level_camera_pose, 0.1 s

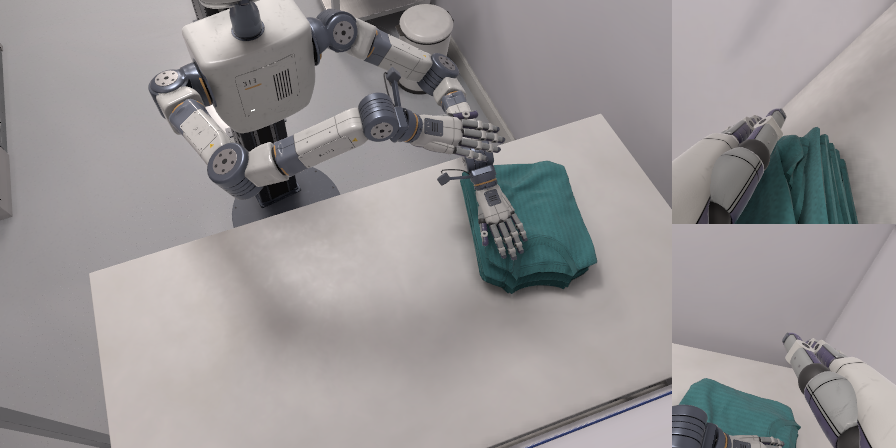R 215 950 689, 33 92 20, 94 -31 -14, 30, tips 55 104 74, 27 144 97, 5 154 102, -18 145 97, -40 123 85. L 366 1276 620, 18 92 -35, -23 39 89, 29, tips 56 -104 74, 27 -143 97, 5 -153 103, -17 -145 97, -40 -122 85. Base. Camera 1333, -3 89 46, 100 4 0
R554738422533592520594469486030t500500500i500500500m500500500r500500500l500500500 L592819405518592465477539589029t500500500i500500500m500500500r500500500l500500500 B500500500

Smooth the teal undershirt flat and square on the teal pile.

R554738422533592520594469486029i500499501m500499501 L595816404513593465475538589029t499500500i500501501l500501501
